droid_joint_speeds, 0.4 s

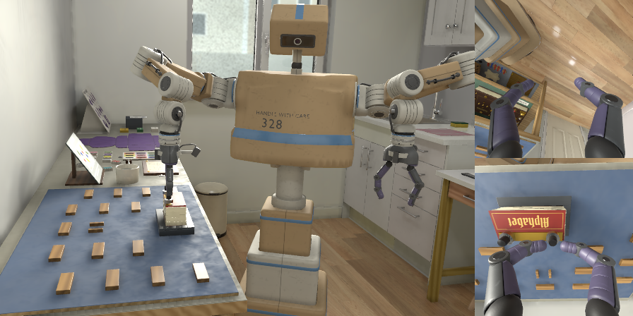R joints 117 36 -123 98 -70 18 127, 417 -311 121, 0 0 -100, 93 37 0, 20, tips 0 -19 131, 0 17 131. L joints 126 46 -121 121 -74 18 40, 344 317 151, 0 0 -100, 50 86 0, 68, tips 0 43 146, 0 -42 147. Torso joints 490. Base. Camera 1592 117 518, -96 -19 -22, -20 98 3

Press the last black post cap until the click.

[-0.08, 0.00, -0.01, -0.01, 0.05, -0.07, 0.00, 0.89, 0.000, 0.014, -0.003, 0.000, -0.012, 0.001, 0.00, 0.00, 0.00, 0.00, 0.00, 0.00, 0.00, 0.46, 0.000, 0.000, 0.000, 0.000, 0.000, 0.000, 0.000, 0.000, 0.000, 0.000]
